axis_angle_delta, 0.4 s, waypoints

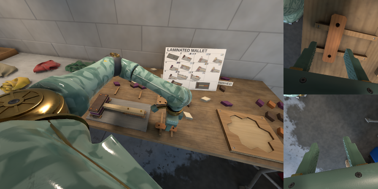R 372 -416 147, 0 0 -100, 100 0 0, 48. L 403 124 69, 0 1 -100, 88 48 0, 54. Base. Camera 119 53 554, 52 46 -72, 67 -75 0

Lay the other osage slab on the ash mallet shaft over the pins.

right position: 0.0 0.0 0.0
left position: 0.4 0.3 -4.4; rotation: 0.07 0.00 1.00 0.5; gripper: 5.4
base: 0.0 0.0 0.0
